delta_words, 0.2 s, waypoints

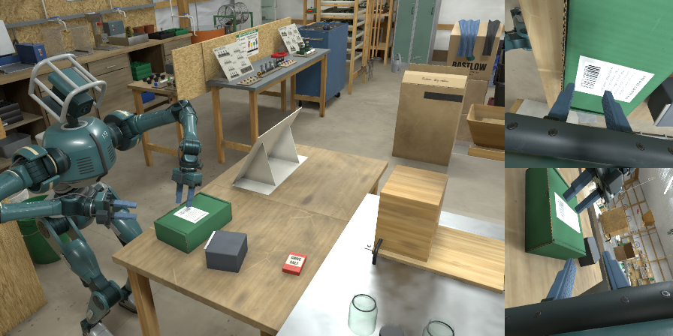R -444 742 1143, 98 20 8, 21 -97 -14, 42. L -288 778 1246, -20 94 -29, 81 -1 -59, 43. Base. Camera 1696, -2 46 89, 100 4 0

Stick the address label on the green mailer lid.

R left 9 up 7 near 11 tipaway 0 open 35 L right 4 up 39 away 17 tipaway 0 open 35 B500500500
